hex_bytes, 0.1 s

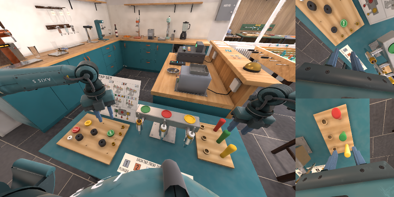R 412 405 254, 0 100 0, 96 0 -29, 46. L -186 347 282, 3 100 -8, 93 0 37, 37. Base. Head 11 40. Camera 591, 0 64 77, 100 0 0

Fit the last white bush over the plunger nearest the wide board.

80080080080080080096088F7048507F581B7B7A9B800800800800800
